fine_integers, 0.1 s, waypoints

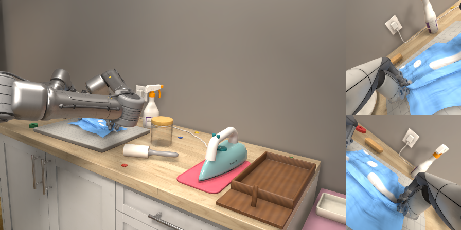R 713 16 46, 1 0 -100, 100 3 1, 0, tips 16 33 133, 24 47 133, 4 49 134, -11 51 132. L 718 242 45, 1 0 -100, -100 -3 -1, 0, tips 16 -37 133, 25 -49 134, 8 -51 135, -11 -51 131. Base. Camera -235 -995 471, 79 56 -25, 59 -81 5
71325,1564,4570,21806,22490,103,0,1572,3284,13331,2412,4748,13336,433,4896,13404,-1114,5122,13165,71786,24200,4480,-22507,21800,-117,0,1647,-3721,13292,2520,-4877,13388,834,-5087,13473,-1106,-5112,13090,0,0,0

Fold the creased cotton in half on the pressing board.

70590,1579,6134,21865,22378,230,0,1858,6081,12300,2020,3526,12718,560,4286,13056,-1112,5163,13164,71118,24050,6143,-22500,21801,-132,0,1938,-6460,12180,1997,-3551,12722,550,-4293,13035,-1107,-5094,13081,-5,12,3
